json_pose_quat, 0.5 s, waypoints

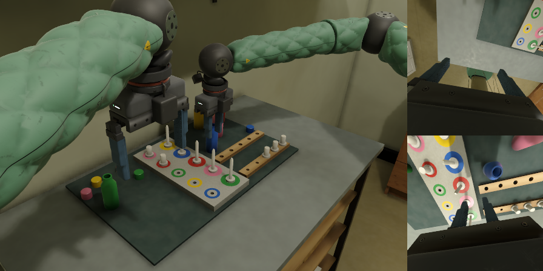R 769 -118 126, 0 0 -100, 0 -100 0, 33. L 596 239 302, 0 0 -100, 0 -100 0, 110. Base. Camera 236 523 610, 57 -64 -51, -74 -67 1
{"right": {"position": [0.769, -0.118, 0.126], "rotation": [0.001, -1.000, -0.001, -0.001], "gripper": 0.033}, "left": {"position": [0.596, 0.239, 0.302], "rotation": [0.000, 1.000, 0.000, -0.001], "gripper": 0.110}, "base": [0.000, 0.000, 0.000]}

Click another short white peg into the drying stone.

{"right": {"position": [0.678, -0.236, 0.110], "rotation": [0.000, -1.000, -0.001, -0.001]}, "left": {"position": [0.595, 0.238, 0.302]}}
